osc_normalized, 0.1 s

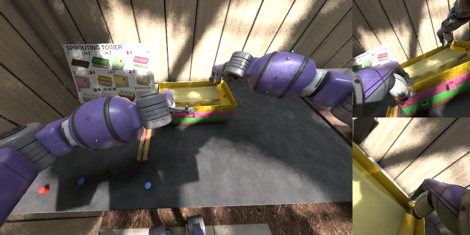R 632 -322 121, 20 -21 -96, 97 -5 22, 0, tips 15 39 123, 20 53 125, 4 53 125, -12 52 121. L 495 -68 123, 20 -22 -95, -97 6 -22, 0, tips 15 -39 124, 20 -52 125, 5 -53 126, -12 -55 120. Base. Camera 169 -16 481, 61 -13 -78, -21 -98 0

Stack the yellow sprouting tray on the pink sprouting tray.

[0.000, 0.000, 0.000, 0.000, 0.000, 0.000, 1.00, 0.000, 0.000, 0.000, 0.000, 0.000, 0.000, -0.001, 0.008, 0.002, -0.004, 0.009, 0.002, 0.000, 0.000, 0.000, 0.000, 0.000, 0.000, 1.00, 0.000, 0.000, 0.000, 0.000, 0.000, 0.000, 0.001, -0.009, 0.001, -0.001, -0.008, 0.000, 0.000, 0.000, 0.000]
